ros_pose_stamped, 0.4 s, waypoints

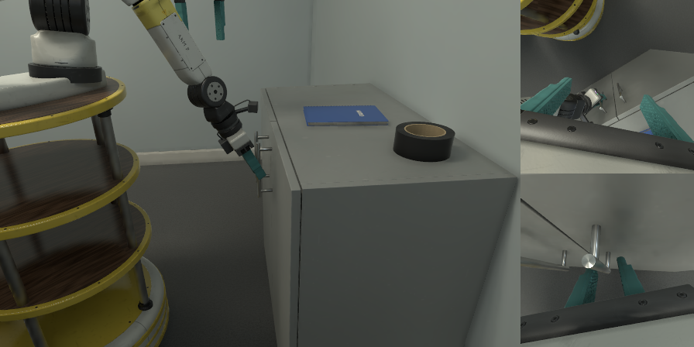R 488 412 674, 24 40 -88, 87 -50 1, 33. L 315 405 1015, 0 0 -100, 0 100 0, 110. Camera 1101 -267 1114, -60 67 -44, 75 66 -2
right_pose: {position: {x: 0.4878, y: 0.4120, z: 0.6741}, orientation: {x: -0.840, y: -0.486, z: -0.210, w: 0.118}}
right_gripper: {position: 0.0329}
left_pose: {position: {x: 0.3153, y: 0.4054, z: 1.0148}, orientation: {x: 0.000, y: -1.000, z: 0.001, w: 0.001}}
left_gripper: {position: 0.1100}

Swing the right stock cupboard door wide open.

right_pose: {position: {x: 0.4901, y: 0.4141, z: 0.6717}, orientation: {x: -0.840, y: -0.486, z: -0.210, w: 0.118}}
right_gripper: {position: 0.0000}
left_pose: {position: {x: 0.3152, y: 0.4056, z: 1.0150}, orientation: {x: 0.000, y: -1.000, z: 0.001, w: 0.001}}
